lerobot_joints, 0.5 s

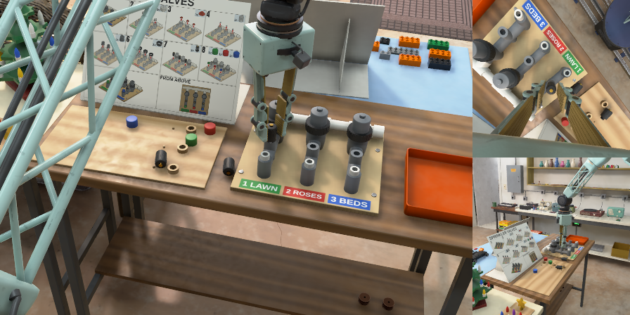R joints 36 51 91 0 38 128, 723 -503 900, 0 0 -100, -27 96 0, 34. Torso joints 177. Base. Camera -273 -190 1662, 75 -18 -63, -21 -98 3
{"j1.pos": 36.0, "j2.pos": 50.8, "j3.pos": 91.2, "j4.pos": -0.1, "j5.pos": 38.1, "j6.pos": 128.4, "grip.pos": 20, "t1.pos": 177.0, "forward.pos": 0.0, "left.pos": 0.0, "turn_left.pos": 0.0}

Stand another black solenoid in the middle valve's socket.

{"j1.pos": 35.2, "j2.pos": 47.6, "j3.pos": 91.6, "j4.pos": -0.1, "j5.pos": 40.7, "j6.pos": 119.5, "grip.pos": 22, "t1.pos": 177.1, "forward.pos": 0.1, "left.pos": 0.2, "turn_left.pos": 0.0}
